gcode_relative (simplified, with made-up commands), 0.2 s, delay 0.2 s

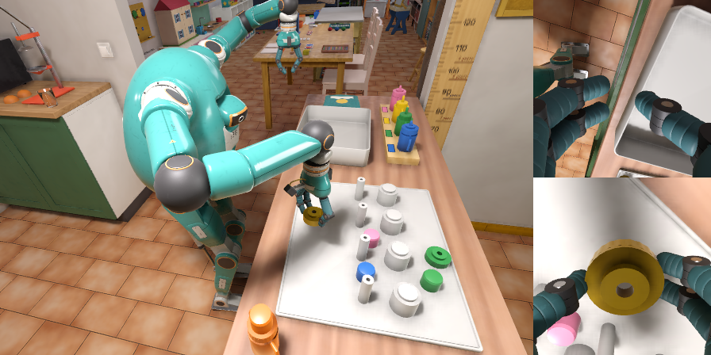R 402 -346 926, 1 0 -100, -56 83 -1, 47, tips 0 -31 144, 12 32 146, -12 32 146. L 333 329 1097, -1 0 -100, 100 8 -1, 19, tips 0 19 145, 12 -17 147, -12 -17 147. Base. Camera 349 -894 1475, -9 79 -61, 100 7 -6

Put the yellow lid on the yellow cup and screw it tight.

T1 G91 G1 X-0.1 Y0.1 Z1.7 A0.0 B0.0 C0.0 S32.0
T2 G91 G1 X0.0 Y0.0 Z0.0 A0.0 B0.0 C0.0 S18.4
